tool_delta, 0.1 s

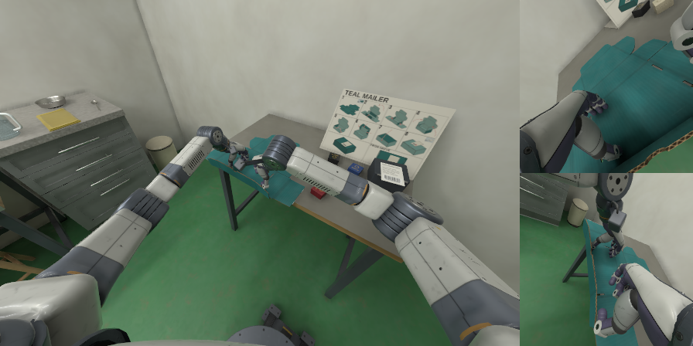R 1 461 454, 0 100 1, -33 -1 94, 31, tips 16 15 107, 16 79 107, 6 44 75, -9 40 66, -21 39 60. L -98 524 617, 0 100 1, -67 1 -74, 76, tips 15 0 124, 21 -92 126, 4 -90 125, -13 -92 122, -28 -93 108. Base. Head 6 44. Camera 1341, 0 69 73, 100 0 0

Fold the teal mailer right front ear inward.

R502499541501500517501t500500500i500500500m500500500r499500500l500500500 L498501524499501500498t500493501i500500500m498488501r500500500l500500501 B500500500 E500500
